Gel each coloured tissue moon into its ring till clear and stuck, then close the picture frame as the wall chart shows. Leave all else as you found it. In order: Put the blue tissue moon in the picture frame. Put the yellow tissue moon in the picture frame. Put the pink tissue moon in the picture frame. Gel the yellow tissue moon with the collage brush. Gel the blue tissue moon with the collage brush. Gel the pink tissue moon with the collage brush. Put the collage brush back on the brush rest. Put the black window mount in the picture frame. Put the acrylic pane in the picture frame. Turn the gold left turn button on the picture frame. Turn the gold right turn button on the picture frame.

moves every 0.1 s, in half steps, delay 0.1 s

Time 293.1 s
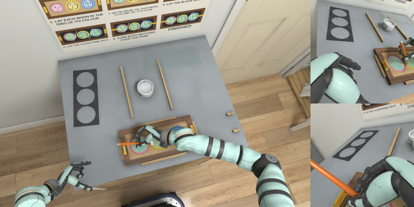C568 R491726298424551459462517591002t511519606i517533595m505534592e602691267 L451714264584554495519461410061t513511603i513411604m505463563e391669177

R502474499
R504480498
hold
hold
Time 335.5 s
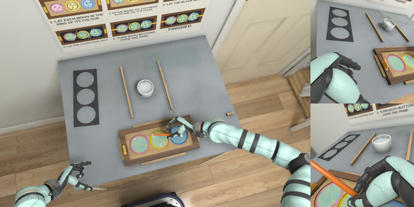C568 R523723305424551459462517591002t511519606i517533595m505534592e625675265 L451713264584554495519461410061t513511603i513411604m505463563e392669177

hold
hold
hold
R511506495
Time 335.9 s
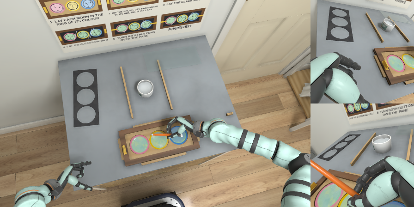C568 R523723305424551459462517591002t511519606i517533595m505534592e625675265 L451713264584554495519461410061t513511603i513411604m505463563e392669177

R519514493
R519512493
R513508494
R497504495
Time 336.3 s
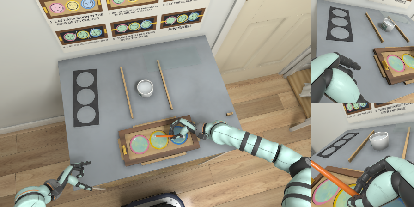C568 R526726304424551459462516591002t511519606i517533595m505534592e626677262 L451713264584554495519461410061t513511603i513411604m505463563e392669177

R483502493
R476498492
R474496493
R474496493
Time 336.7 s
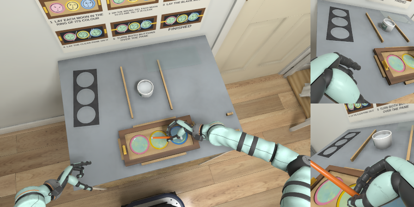C568 R521726303424551459462517591002t511519606i517533595m505534592e624677264 L451713264584554495519461410061t513511603i513411604m505463563e392669177

R473496491e482488522
R473498491e481490521
R476496492e484502512
R481494494
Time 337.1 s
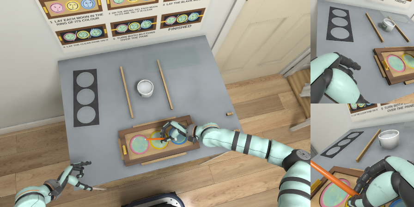C568 R515726302424551459462517591002t511519606i517533595m505534592e620676268 L451713264584554495519461410061t513511603i513411604m505463563e392669177

R487490495
R494480496
R504476498
R522484509
